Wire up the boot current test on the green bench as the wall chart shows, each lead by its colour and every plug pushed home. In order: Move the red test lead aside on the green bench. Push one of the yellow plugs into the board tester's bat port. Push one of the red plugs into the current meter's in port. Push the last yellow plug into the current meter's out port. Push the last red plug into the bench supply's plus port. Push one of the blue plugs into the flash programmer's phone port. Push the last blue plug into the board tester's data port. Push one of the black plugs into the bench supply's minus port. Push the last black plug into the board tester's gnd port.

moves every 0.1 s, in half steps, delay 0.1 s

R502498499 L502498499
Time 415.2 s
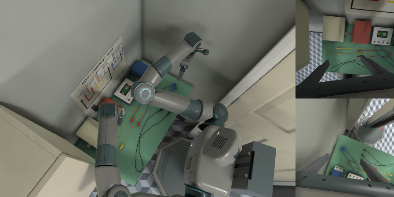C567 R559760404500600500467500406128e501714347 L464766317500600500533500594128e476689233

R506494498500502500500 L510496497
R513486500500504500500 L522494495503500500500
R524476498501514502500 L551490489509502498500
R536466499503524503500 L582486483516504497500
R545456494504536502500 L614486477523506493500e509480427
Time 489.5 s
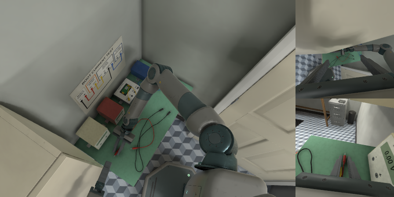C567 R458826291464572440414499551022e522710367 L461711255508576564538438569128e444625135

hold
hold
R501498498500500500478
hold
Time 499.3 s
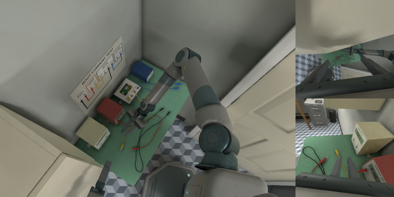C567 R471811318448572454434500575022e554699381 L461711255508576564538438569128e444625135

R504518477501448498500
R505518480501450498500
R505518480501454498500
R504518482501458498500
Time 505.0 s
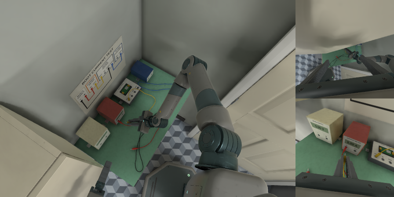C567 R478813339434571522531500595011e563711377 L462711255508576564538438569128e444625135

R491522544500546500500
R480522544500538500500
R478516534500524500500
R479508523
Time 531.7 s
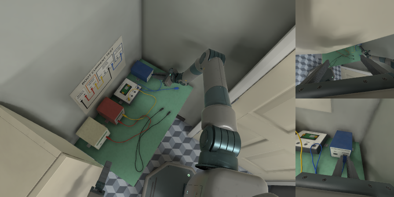C567 R520820429431559542552501585015e582699380 L462711255508576564538438569128e444625135

R479496512
R478496514
R473496516
R469496521
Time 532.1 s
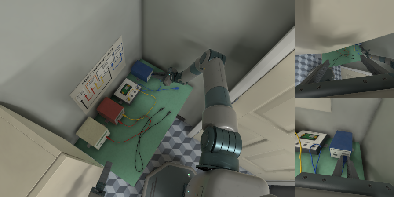C567 R520820429431560541552501585015e582699380 L462711255508576564538438569128e444625135

R469496521
hold
R478498514
R487498509
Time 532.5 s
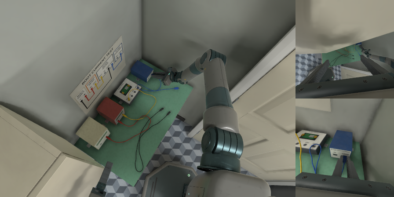C567 R519820429432561541552501585015e582699380 L462711254508576565538438568128e443625135

R497498503
R503498497
R502496496
hold
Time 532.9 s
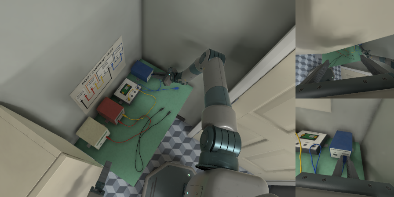C567 R520820429431559542552500585015e582699380 L461711255508576564538438569128e444625135

hold
R499496497
hold
hold
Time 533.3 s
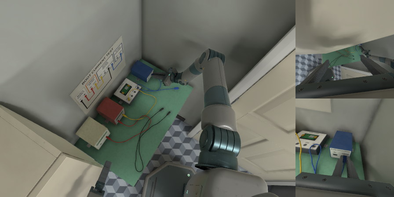C567 R520820429431559542552500585015e582699380 L461711255508576564538438569128e444625134

hold
hold
R502496495
hold
hold
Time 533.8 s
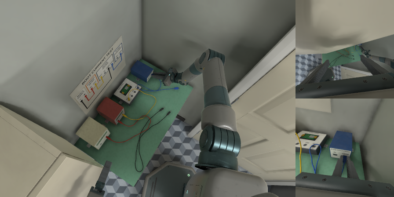C567 R520820429431558542552500585015e582699380 L461711255508576564538438569128e444625134

hold
R502496496
R502496496500500500511
hold
hold
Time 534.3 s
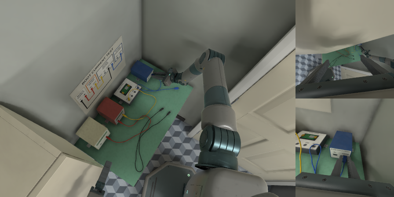C567 R520820429431558542552500585026e582699380 L462711255508576564538438569128e444625134

R500496500
R500496500
R502494496
R508490493
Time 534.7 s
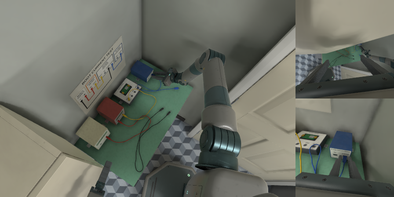C567 R520820429431558542552500585026e582699380 L462711255508576564538438569128e444625135

R519480487
R528472482500504500500
R532470482502518501500
R530472487502532501500
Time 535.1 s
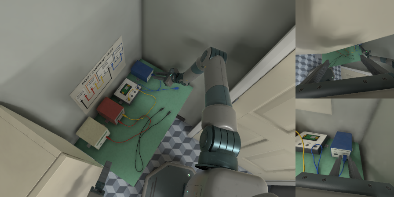C567 R523816427432558544555500584026e584695381 L462711255508576564538438569128e444625134

R528478491503544499500
R526480496503550499500
R526484496503552499500
R524486495503552499500
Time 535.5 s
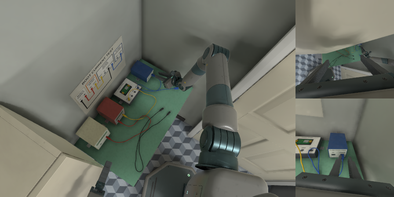C567 R527813427446558561575499566026e584692382 L462711255508576564538438569128e444625134

R525486494503552499500
R526486492503552499500
R526486490503552499500
R527486488503552499500
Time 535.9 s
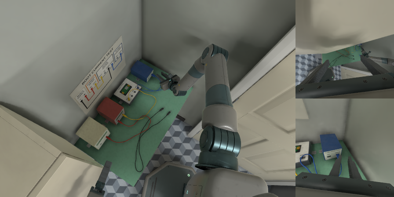C567 R531811426467557575591498542026e583693381 L462711255508576564538438569128e444625135

R525486487503552499500
R526486486503552499500
R523486484503552499500
R523486482503552499500
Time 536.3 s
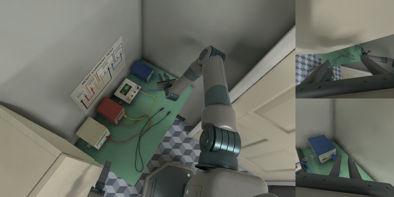C567 R534810424487556582599498517026e581696381 L462711255508576564538438569128e444625135

R522488481503552499500e468532494
R522490479503552499500
R521492479503552499500
R520494474503552499500
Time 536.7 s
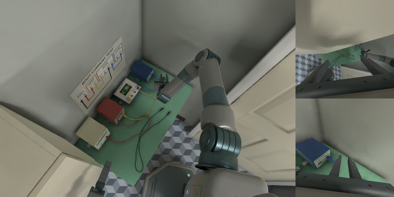C567 R538808421512555583599497487026e577700380 L462711255508576564538438569128e444625135

R519494473503552499500
R519496473503550499500
R517498472503552499500
R518502471503552499500
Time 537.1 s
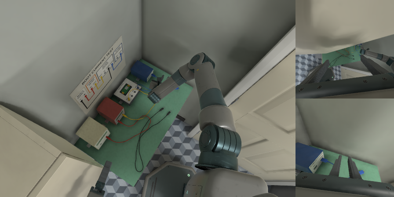C567 R541808418536554576591497459026e572706379 L462711255508576564538438569128e444625135

R516504470503552499500
R515504472503552499500
R515508472503552499500
R514510473503550499500
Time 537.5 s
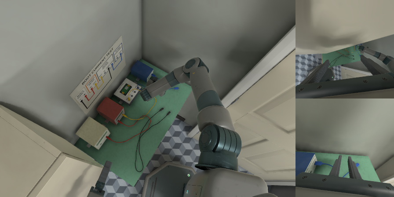C567 R543809413557553563575497434026e566713376 L461711255508576564538438569128e444625135

R514510473504550500500
R514512473503550499500
R513512475503552499500
R514514478503552499500
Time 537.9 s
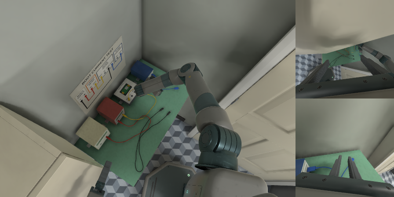C567 R545811409573552544553498415026e561719373 L462711255508576564538438569128e444625135

R513516477503552499500
R514516480503550499500
R513514482503544499500
R511512485503538499500
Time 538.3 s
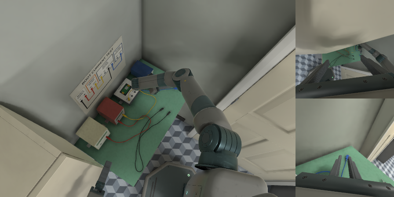C567 R548814406584550519522499403026e552726368 L461711255508576564538438569128e444625135

R510512487502528501500
R510510492502518501500
R507506494502510501500
hold
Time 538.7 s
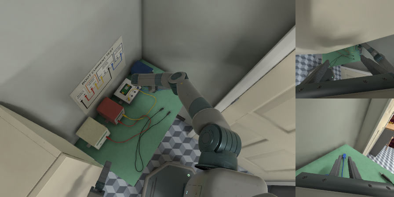C567 R549816405586550508509500400026e548729365 L461711255508576564538438569128e444625135

hold
R501498498
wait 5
R501498498
hold
hold
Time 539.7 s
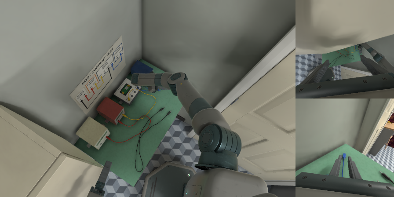C567 R549817405586550507508500400026e547729365 L462711255508576564538438569128e444625135

hold
R511498500
R522502501
R544516505
R559530505
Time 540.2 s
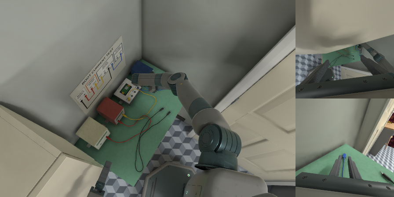C567 R551817405586550507508500400026e549729365 L461711255508576564538438569128e444625135

R562538504
R549538503
R533528500
R518518499
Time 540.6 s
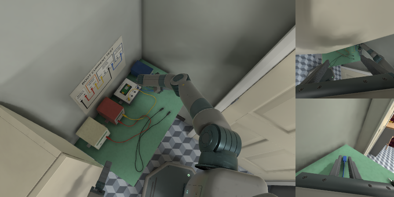C567 R559823406586550507508500400026e552731364 L462711255508576564538438569128e444625135

hold
hold
hold
R502498496500500500474
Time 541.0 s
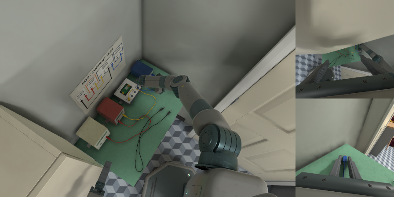C567 R561826406586550507508500400026e551733363 L461711255508576564538438569128e444625135

hold
hold
R501496498
hold
R503490497
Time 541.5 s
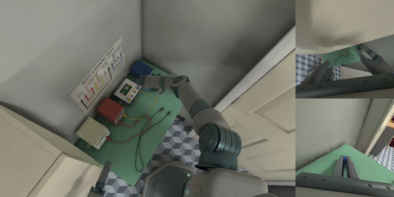C567 R561826406586550507508500400015e551733363 L462711255508576564538438569128e444625135

R504484495
R509466491
R513450486499500502500
R521436479496496509500e576428554
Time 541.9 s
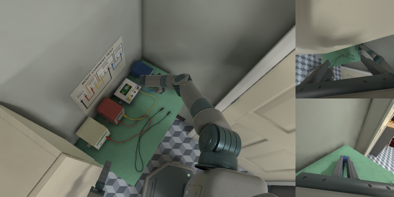C567 R562823406586550507509500400015e554731364 L461711255508576564538438569128e444625135

R528426471491492516500
R535420461486490520500
R540412450481488527500
R542408442479486532500
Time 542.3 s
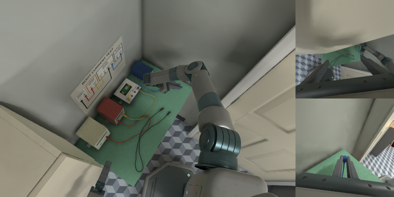C567 R566811401581558510514497401015e569717374 L462711255508576564538438569128e444625135

R540402435476482538500
R537400427474482539500
R529398421473482540500
R514398416473482540500
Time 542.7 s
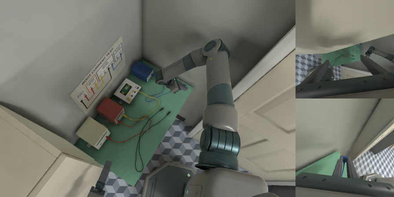C567 R572796392566575510527489404015e583686383 L462711255508576564538438569128e444625135

R483402420473482540500
R450414431473480540500
R412440458473480540500
R383468487473480540500
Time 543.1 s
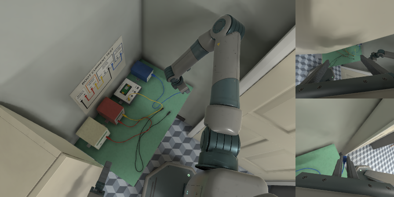C567 R567780379544590503543482411015e583648383 L461711255508576564538438569128e444625135

R367496512473480540500
R362514528475480541500
R365526536476478544500
R368532539478478543500
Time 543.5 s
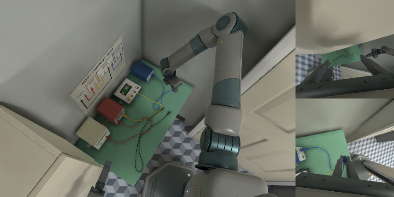C567 R548780381526596494555480419015e584648383 L462711255508576564538438569128e444625135

R372536541478478543500
R375540544477480542500
R377544548477480542500
R381548549477480542500
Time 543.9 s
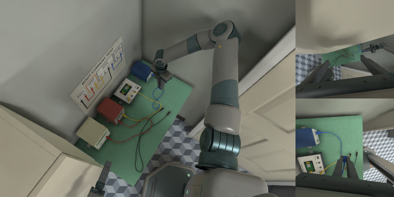C567 R526787388504598482568484429015e584660384 L462711255508576564538438569128e444625135

R386554549478478543500
R390556549479480541500
R396560545480480539500
R406564543482482536500
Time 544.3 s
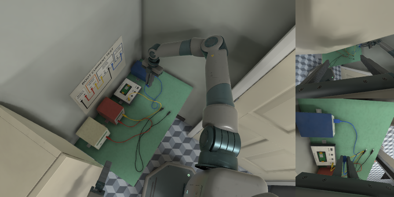C567 R507796397485593468579492439015e580682384 L462711255508576564538438569128e444625135

R423568535485486528500
R442568526492492518500
R463556514496496509500
R482538505
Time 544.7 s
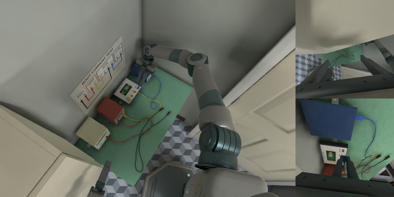C567 R494807404473587458584500446015e567706379 L461711255508576564538438569128e444625134

R496520500
hold
hold
hold
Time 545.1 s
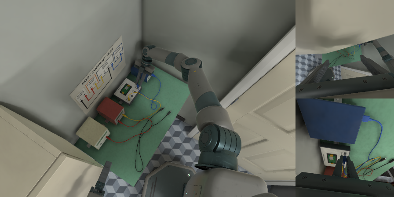C567 R492811404473587458584500446015e561712376 L462711255508576564538438569128e444625134

hold
hold
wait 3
R501502498504500502500
R499506497505500502500
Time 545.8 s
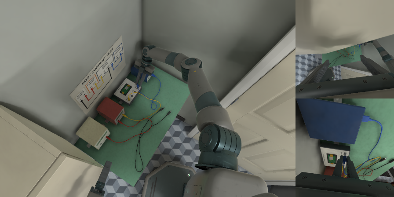C567 R492811404473587458584500446015e561712376 L462711255508576564538438569128e444625134

R500510496505500502500
R502510496
R502510496
R501512498
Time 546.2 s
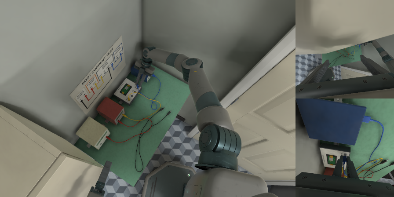C567 R492813404472587460584502446015e562713376 L462711255508576564538438569128e444625134

R501514498
R501518498
R501522498503500499500
R502526496
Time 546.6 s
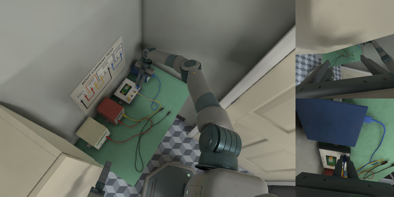C567 R492815404472587460584502446015e561715375 L462711255508576564538438569128e444625135

R502532496
R502538496
hold
hold
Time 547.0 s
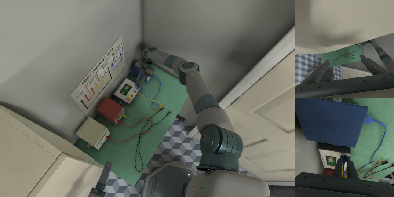C567 R492815404471586459584503446015e557717374 L462711254508576565538438568128e443625135

R502528496e500502500
R502516496
R502506496
R502496496
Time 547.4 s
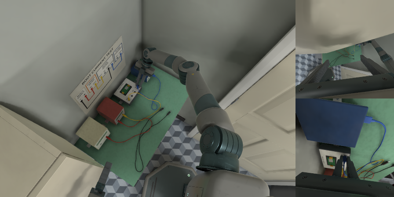C567 R492815404471587459584503446015e558716374 L462711254508576565538438569128e443625135

R503494497
hold
hold
hold
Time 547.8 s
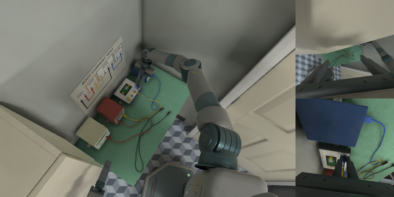C567 R492815404472588460584502446015e561714376 L461711255508576564538438569128e444625135

hold
hold
R501496498
R501498498500500500510
R502498496500500500507
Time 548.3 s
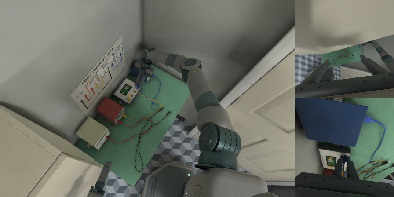C567 R492815404472588461584502446025e561714376 L461711255508576564538438569128e444625134

hold
hold
hold
R503494499
R505486502
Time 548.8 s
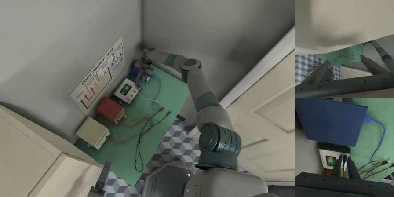C567 R492815404472588461584502446022e561714376 L462711255508576564538438569128e444625135

R510468507
R514450513
R525418518506502496500
R533394515513504491500
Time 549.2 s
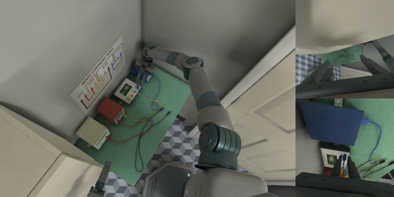C567 R494809406473588461584502446022e565709378 L461711255508576564538438569128e444625134

R544382500521504483500
R550388477525506478500
R556406449529506476500
R562426421531508475500
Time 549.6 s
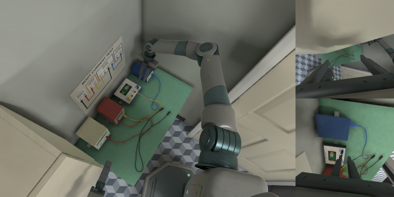C567 R501791405482595475582501443022e578685384 L462711255508576564538438569128e444625134

R567452396533508471500
R569476382534508469500
R570500376536508470500
R568518375536508470500
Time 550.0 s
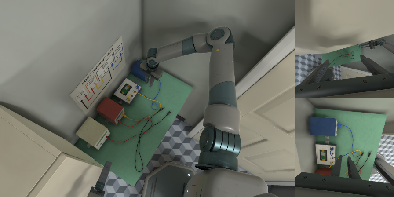C567 R511785390496600493580499440022e583670385 L462711255508576564538438569128e444625134

R567532377536508470500
R563544381537508471500
R562554388537508471500e467646485
R559564393537510471500
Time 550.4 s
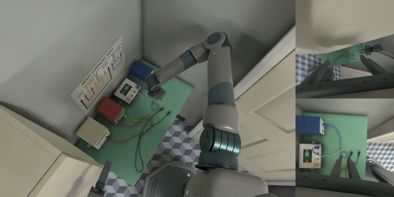C567 R524792368515598516577498436022e581682384 L462711255508576564538438569128e444625135

R558574401538510469500
R556586411538508469500
R552592429537508473500
R545592450530506476500
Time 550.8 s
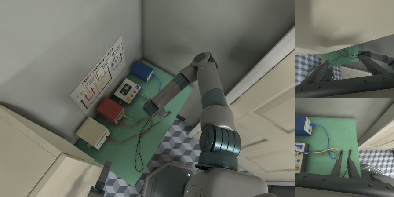C567 R532804354531590532574499432022e575705379 L462711255508576564538438569128e444625135

R533578471521504483500
R522556486
R513532495
R507514499
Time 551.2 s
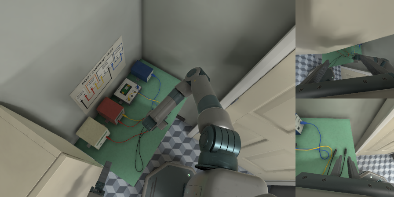C567 R537817349539582541572500431022e570724370 L461711255508576564538438569128e444625135

hold
R501500498
hold
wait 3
R507500503
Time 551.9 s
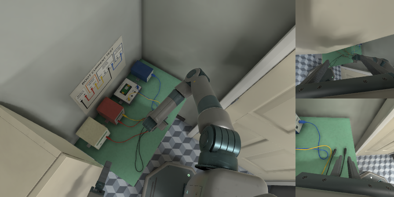C567 R537818350539582541572500431022e570725369 L462711255508576564538438569128e444625135

R514504513
R531516529
R543528541503500499500
R544536539
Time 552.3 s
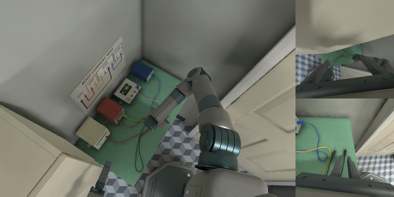C567 R541820354540582541572500431022e573723370 L461711255508576564538438569128e444625135

R536536532
R521528521
R513518510
hold
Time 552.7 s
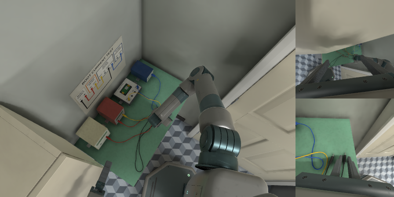C567 R545826358540582542572500431022e575722370 L462711255508576564538438569128e444625135

R503502499
hold
R501498498500500500478
hold
